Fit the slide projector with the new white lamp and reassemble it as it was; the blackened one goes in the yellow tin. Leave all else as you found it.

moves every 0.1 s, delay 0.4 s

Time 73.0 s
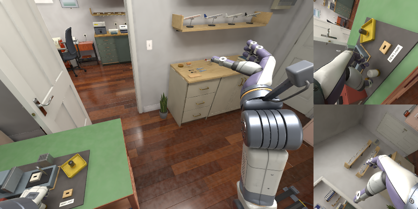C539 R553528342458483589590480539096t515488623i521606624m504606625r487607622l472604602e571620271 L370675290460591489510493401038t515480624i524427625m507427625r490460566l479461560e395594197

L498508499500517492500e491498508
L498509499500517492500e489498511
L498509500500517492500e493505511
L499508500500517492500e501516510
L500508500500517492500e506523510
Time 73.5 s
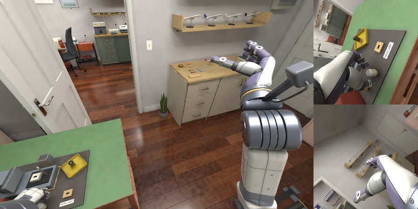C539 R553528342458483589590480539096t515488623i521606624m504606625r487607622l472604602e571621271 L368677290472596499479493402038t515480624i524427625m507427625r490460566l479461560e391589198

L501509500500513494500e507522510
L500510501500508496500e505517509
L500507500
L500503500
hold
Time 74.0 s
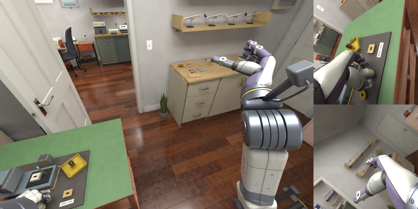C539 R553528342458483589590480539096t515488623i521606624m504606625r487607622l472604602e571620271 L368682290486599505451498413038t515480624i524427625m507427625r490460566l479461560e389594203

hold
hold
Lt500495500i500505500m500505500
hold
Lt500495500i500505500
Lt500496500i500505500m500505500
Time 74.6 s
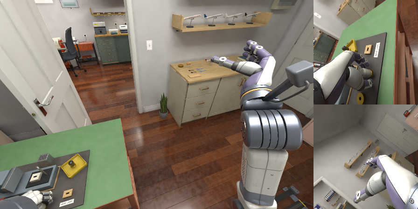C539 R553528342458483589590480538096t515488623i521606624m504606625r487607622l472604602e571620271 L368685290490599506445500417038t515480624i524427625m507427625r490460566l479461560e390598205

Lt500496500i500505500m500505500
Lt500496500i500505500m500505500
Lt500495500i500505500m500505500
Lt500501500i500505500m499500500
Lt500498500i500501500m500501500
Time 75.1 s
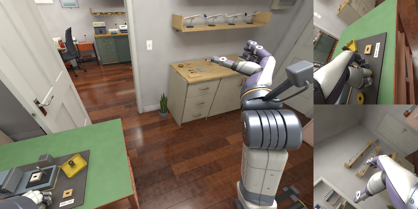C539 R553528342458483589590480539096t515488623i521606624m504606625r487607622l472604602e571620271 L368685290490599506445500417025t515474624i524434625m507433625r490460566l479461560e390598205

Lt501493498i499502499m500503499l500499499
Lt501487497i499503499m500505498r500500497l501500497
Lt501489497
L500496500i499505499m499506498r500500497l501499497e503502498
L500489500r500500497l501499497e507503495
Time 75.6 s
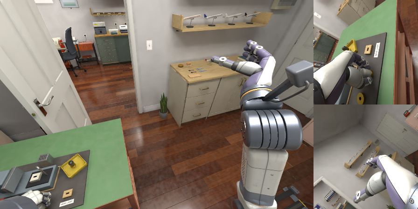C539 R553528342458483589590480539096t515488623i521606624m504606625r487607622l472604602e571620271 L368685290490599506445500417021t515473625i524438626m506436626r490460566l479461560e390598205

L501478500e510504492
L500468500m500505498r500500497l500500498e511503490
L498463503500499500500e511506492
L494465507500497500500r500499497l500500498e511511499
L490473513500492500500t501489497i500505498m500506498l500499498e511518506
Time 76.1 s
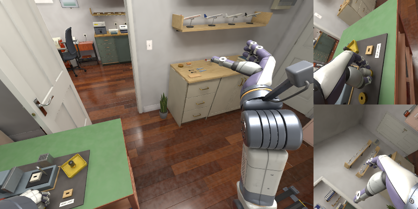C539 R553528342458483589590480539096t515488623i521606624m504606625r487607622l472604602e571621270 L368682290490599506445500417019t515471624i523438626m506436625r490460562l479460555e392599204

L486481517500486500500r500499498e511522511
L483488521500481500500r500499498l500499499e504517513
L481491524500480500500t500491498i499504499m500505498l500499499e497510515
L480492525500480500500r499499499
L480492526500480500500r499499499l500499499
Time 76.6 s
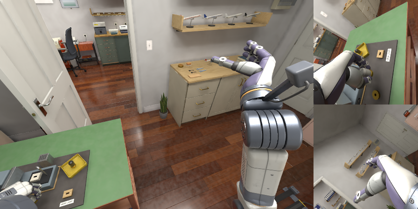C539 R553528342458483589590480538096t515488623i521606624m504606625r487607622l472604602e571620271 L365666294489599506452500413018t515471624i524438625m506437625r490459558l479460552e397604203

L480492525500480500500t501490498
L480492526500480500500t501489497m500506498r500499499
L481494524500480501500t501487497i499505499
L482497523500480501500t501486496i499506498m500507497
L484502520500481500500
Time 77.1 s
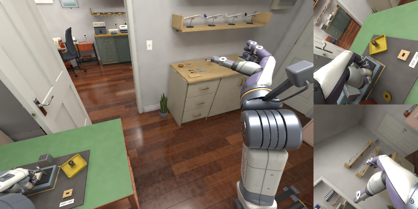C539 R553528342458483589590480538096t515488623i521606624m504606625r487607622l472604602e571620271 L355661306488599502485500401019t515471624i524439625m506436625r490458556l478458551e396610211

L487509517501485500500
L490516512500490501500
L494523508
L496520504
L499511501
